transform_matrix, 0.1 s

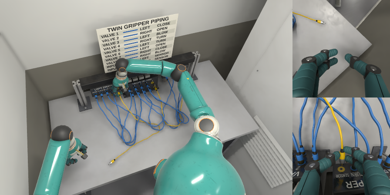R 609 -255 130, 10 10 -99, 52 84 14, 6, tips 0 -10 145, 12 12 147, -12 14 147. L 504 175 202, 1 0 -100, 0 100 0, 15, tips 0 17 146, 12 -16 146, -12 -15 147. Base. Camera 86 278 1128, 31 -49 -82, -83 -56 2
right matrix: -0.849 0.518 0.102 0.609 0.527 0.844 0.099 -0.255 -0.035 0.138 -0.990 0.130; gripper: 0.006; thumb: 0.000 -0.010 0.145; index: 0.012 0.012 0.147; middle: -0.012 0.014 0.147
left matrix: -1.000 -0.004 0.007 0.504 -0.004 1.000 0.004 0.175 -0.007 0.004 -1.000 0.202; gripper: 0.015; thumb: 0.000 0.017 0.146; index: 0.012 -0.016 0.146; middle: -0.012 -0.015 0.147
base: 0.000 0.000 0.000

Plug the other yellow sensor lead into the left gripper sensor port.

right matrix: -0.849 0.518 0.100 0.606 0.527 0.844 0.100 -0.253 -0.033 0.138 -0.990 0.130; gripper: 0.000; thumb: 0.000 0.005 0.138; index: 0.012 -0.001 0.142; middle: -0.012 0.001 0.142
left index: 0.012 -0.017 0.147
